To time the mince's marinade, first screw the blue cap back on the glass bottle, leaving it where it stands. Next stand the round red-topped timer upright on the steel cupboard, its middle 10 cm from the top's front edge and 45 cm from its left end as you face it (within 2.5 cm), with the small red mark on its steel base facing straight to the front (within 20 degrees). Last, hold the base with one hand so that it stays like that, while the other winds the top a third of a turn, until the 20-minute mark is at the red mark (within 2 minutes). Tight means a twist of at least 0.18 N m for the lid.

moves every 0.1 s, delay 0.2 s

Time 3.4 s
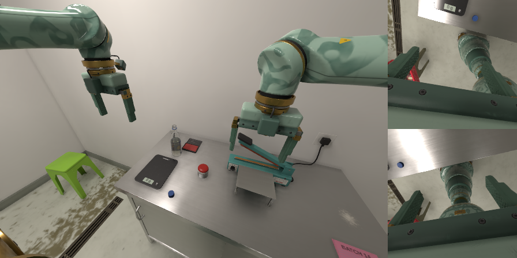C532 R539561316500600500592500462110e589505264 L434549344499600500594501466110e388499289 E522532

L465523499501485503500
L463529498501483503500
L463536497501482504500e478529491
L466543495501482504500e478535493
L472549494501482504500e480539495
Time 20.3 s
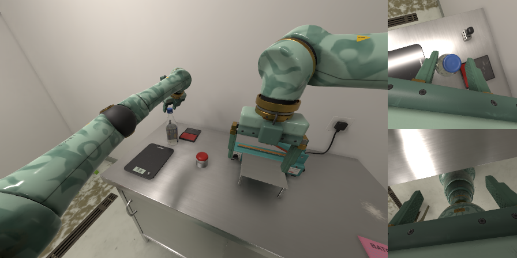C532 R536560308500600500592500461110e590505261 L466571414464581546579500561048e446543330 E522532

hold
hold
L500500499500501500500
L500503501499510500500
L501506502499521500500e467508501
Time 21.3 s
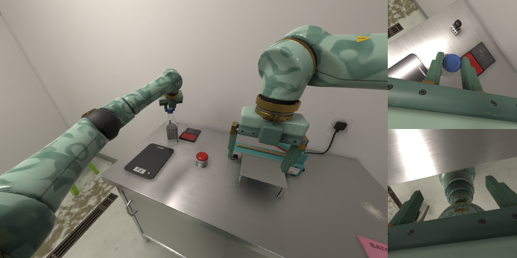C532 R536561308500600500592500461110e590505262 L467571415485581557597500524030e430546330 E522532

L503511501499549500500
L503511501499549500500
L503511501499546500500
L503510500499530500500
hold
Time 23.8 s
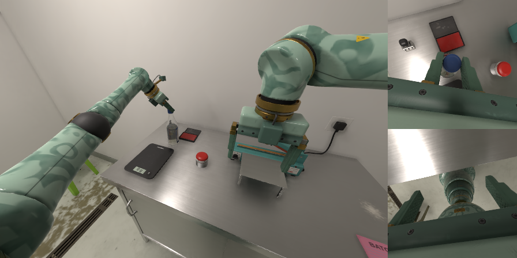C532 R536560308500600500592500462110e590505262 L469572415550580532555499416031e426547330 E522532

hold
hold
L499514501498498502500
L499511502499494502500
L498510502499486502500
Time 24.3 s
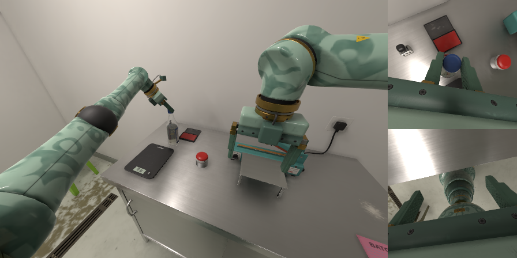C532 R536560308500600500592500461110e590505262 L469572415553580527546499411030e432543330 E522532

L498509502499480502500
L498509501499485502500
hold
hold
hold
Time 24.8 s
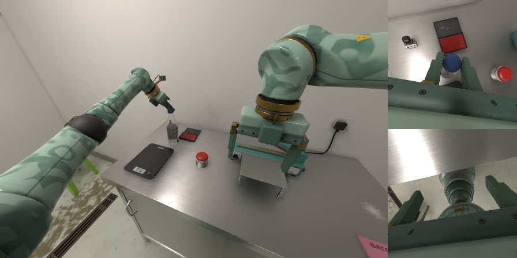C532 R536560308500600500592500462110e590505262 L469572415545581538565500424030e422550328 E522532

L499515501498500502500
L499519501497500502500
L499520500497505502500
L500520501497511502500
L499520501497514502500
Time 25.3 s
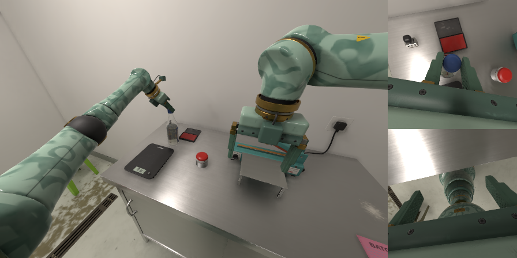C532 R536560308500600500592500462110e590505262 L469572415545580538565500424030e422550329 E522532

L499520501497514503500
L499520501497509503500
hold
hold
R498508504501506504500 L500513501498501502500
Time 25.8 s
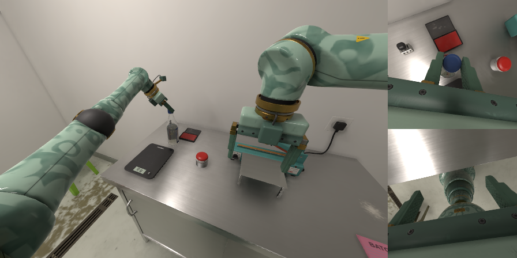C532 R536560308500600500592500461110e590505262 L469572415552580528549499413031e429545330 E522532

R496516506503512508494 L501506501499501502500
R495526509505519512500 L501503500500501502500
R494533509506525517495 L501501499500500501526
R493537508506529521500 L500501499
R493539508504530523495 L499498499500500500522
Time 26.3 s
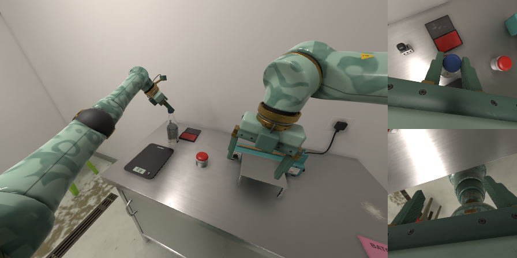C532 R534567309491599505584511447104e596512262 L469572414552581528548500412030e429545329 E522532

R492540508502530525500 L493492494
R492540509500529526495 L488485488498498500513e479498496
R492539508498527527500 L496483477489487501500
R493539508496526528496 L511485467480474501504
R495536507495523527500 L529497463475465502500
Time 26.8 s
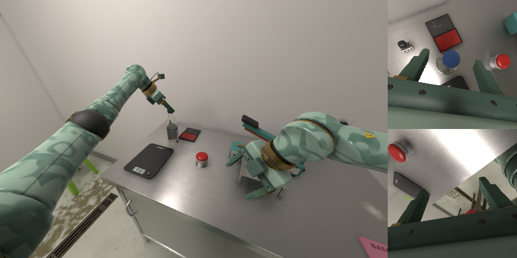C532 R530588314459588524534540415089e610538257 L467569411551581528549499413079e424545328 E522532

R496533507495520525500 L539512463473460503504
R497525505496515520500 L542524464474458504500
R498517504497510514500 L541531465477458505504
R498509502498504507500 L539535466480458507500
R499503500 L539537466482459508503
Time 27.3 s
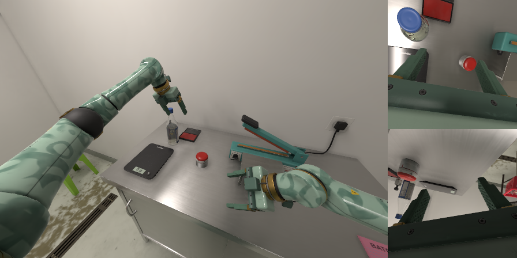C532 R527605317436566539481535408085e615565247 L481570393531593518591476466087e423544328 E522532

L538537468485460508500
L536538470488461509500
L530540473491466508500
L524540478494472507500
L514534488497483504500
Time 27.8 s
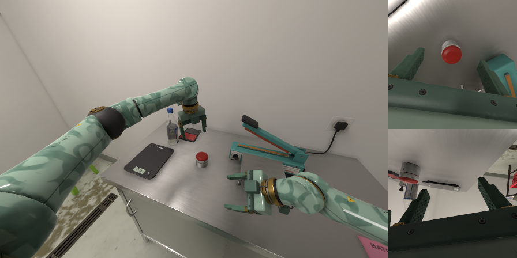C532 R526607318433563540475532409085e615568246 L501590376507600505589491544094e439544330 E522532

L505525495499494501503
L500513498
hold
L500500500
hold
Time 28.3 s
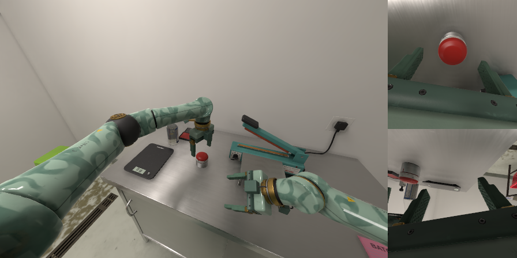C532 R526607318433563540475532409085e615568246 L508606370500600500574500567097e446550329 E522532

hold
hold
hold
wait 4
L501507498500500500489
L503515497500500501487
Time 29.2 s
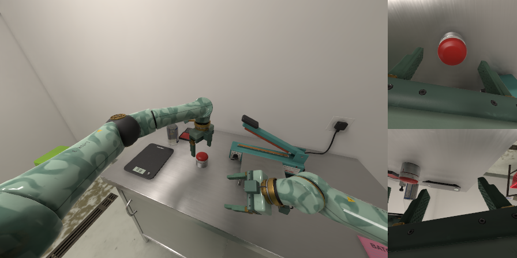C532 R526607318433563540475532409085e615568246 L508606370500600500575500566097e446550330 E522532

R499500499 L503521498
L501522499
L500518499
L500511499
L500505500
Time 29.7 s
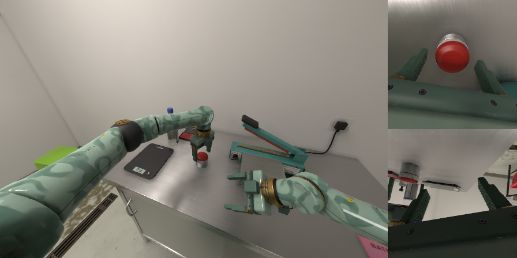C532 R526608318433563540475532409085e615568246 L508615369499600500575501566084e448554329 E522532

hold
hold
L500499499500500499462
hold
hold
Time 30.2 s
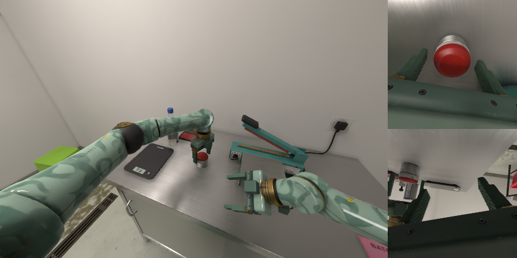C532 R526608318433563540475532409085e615568246 L509617369500600500575500566084e448556329 E522532

hold
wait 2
L499490500
L499481498500502500500
R500499499501501500500 L498474490500513500500
L496474481500525500500
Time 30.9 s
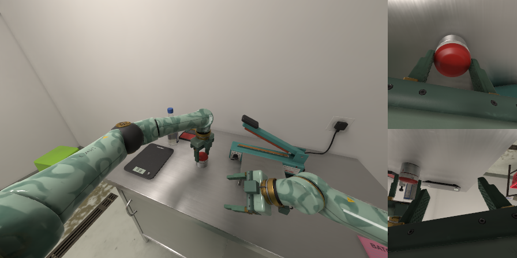C532 R526608318433563540475532409085e615568246 L508616369500600500575500566061e448555329 E522532

R499499499500500500500 L494481476500533500500
L493489473500538501500
L493496472499540501500
R500500500500501501500 L493498471499540500500
R499504500498504507500 L493500471499540500500
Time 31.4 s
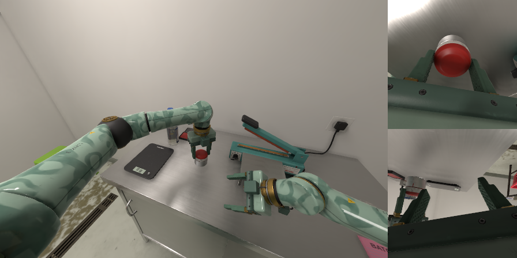C532 R526607318433563541475532409085e615568246 L506606360500600501597500526061e439552330 E522532

R496509500495507514500 L493501471500541500500
R491517502492511522500 L494503471500541501500
R484523506490514528500 L494505471500540501500
R473525514491511524500 L493508472499539500500
R464523520494507516500 L493512473499537500500
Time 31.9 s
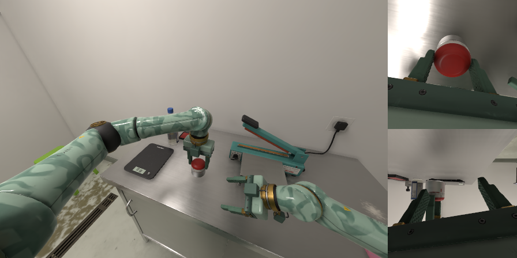C532 R524611318427552544461520410085e614576242 L503606345500600500589500454061e431556329 E522532

R467516519 L494517480500528500500
R476510513500501502500 L497521487500518500500
R488504506 L499519493500509500500
R496501501500501500500 L500514497e500513496
R500500500
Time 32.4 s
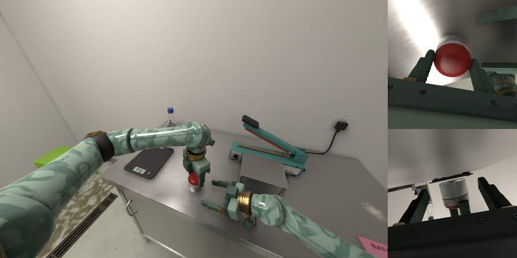C532 R510622326420537548448500414085e600592246 L500614333500600500550500413061e427563326 E522532

L499502499
hold
hold
hold
R492503504500500500496 L499501499
R484507509500500500495 L499500499
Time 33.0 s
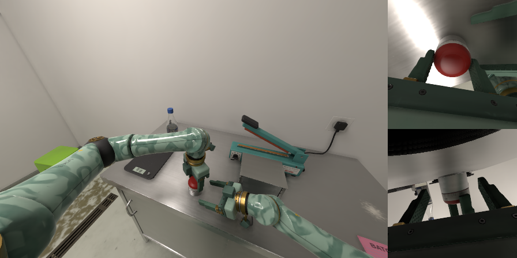C532 R508623327421537549448500415085e599592247 L500617333500600500547500412061e427567326 E522532

R477507512
R477505513
R481502511 L500500500
R487500507
R493499503
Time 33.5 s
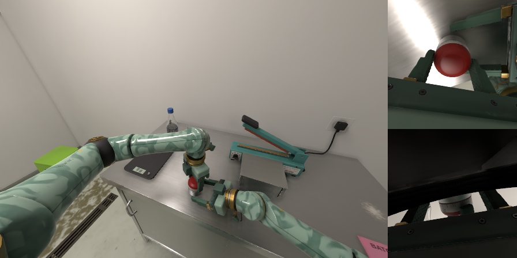C532 R500625332421537548448500415080e591594252 L500617333500600500548500412061e427566326 E522532

hold
hold
R500500500500500500466
hold
hold
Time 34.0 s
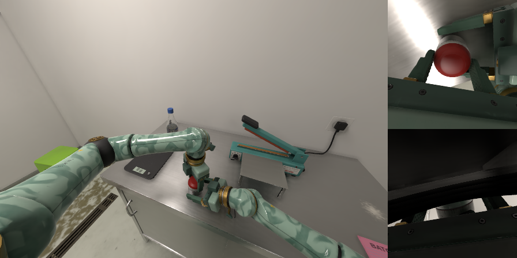C532 R497625334421537549448500415080e588594254 L500617333500600500548500412061e427567326 E522532

R500499499
hold
hold
L500500500500511500500
L500500500500523500500
L500500500500534500500
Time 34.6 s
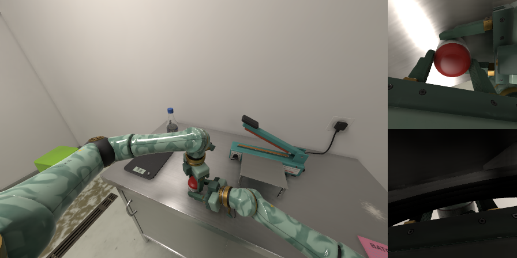C532 R497626334421537549448500415061e588594254 L500617333500600500546500411061e427566326 E522532

L500500500500542500500
L500500500501547500500e502513496
L500500500501547500500
L500500500500547500500
L500500500500548500500
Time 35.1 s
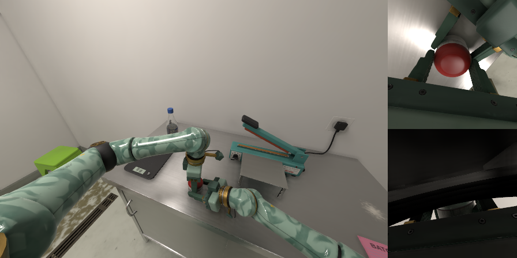C532 R497625334421537549448500415061e588594254 L500617333500600499476499403061e427570325 E522532

L499500500501548500500
L499500499501547500500e503514495
L500500499500547500500
L500500500500546500500
L500500500500536500500
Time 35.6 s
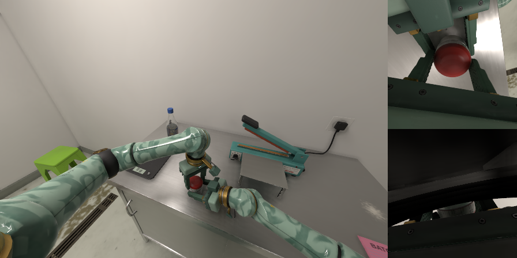C532 R497625334421537549448500415061e588594254 L499617333500600500410499457061e429576323 E522532

L499501500500525500500
L500501500500513500500
hold
hold
R500499499500500500521 L500501499500500500519
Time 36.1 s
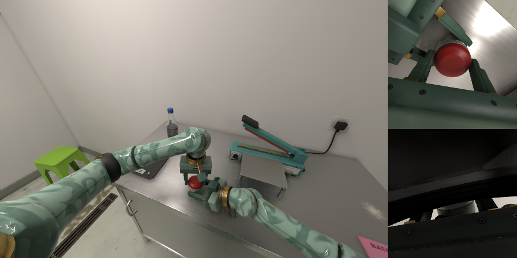C532 R497625334421537549448500415061e588594255 L500617333499600499400500505061e430579321 E522532

hold
hold
hold
R501500499 L499498500
R507499496 L499490500
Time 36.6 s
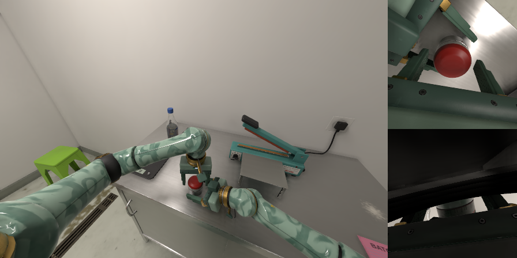C532 R497625334421537549448500415082e588594254 L500617333499600499400499505080e430579321 E522532

R515497491 L500480499
R524495485 L501469499
R530493481 L501462499e501472511
R532489480 L500459499e501470510
R532487480 L500460500500500500500
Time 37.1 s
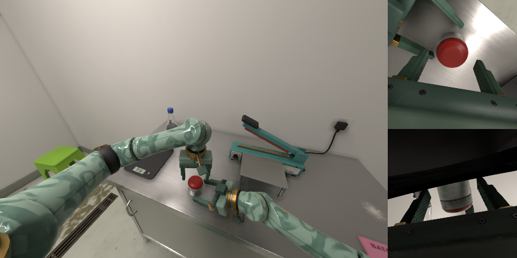C532 R504624329421537549447500415082e594593250 L500607333499600500400499505080e430573324 E522532

R531485481 L500468500
R528485482501499500500 L500478499
R522487486 L500489499
R515491490
R507496495
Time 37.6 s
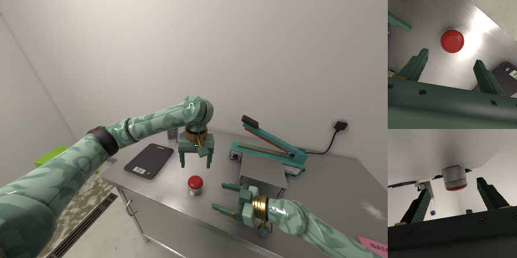C532 R522616319421537549447501415082e610588236 L499591333499600500400499505080e430558328 E522532

hold
hold
hold
hold
hold
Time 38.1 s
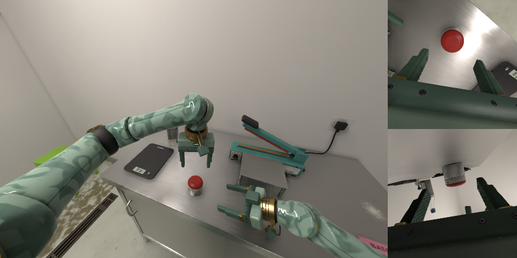C532 R523615318421537549448500415082e611587235 L500591333499600500400499505080e430558328 E522532

hold
hold
R500499499
hold
hold
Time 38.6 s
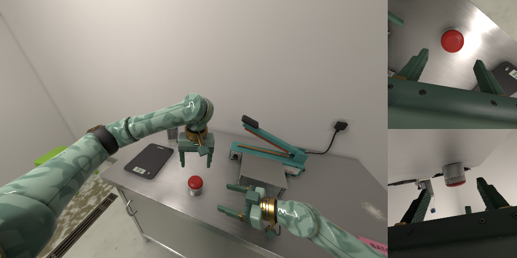C532 R523615318421537549448500415082e611587235 L500591333499600500400499505080e430558328 E522532

done
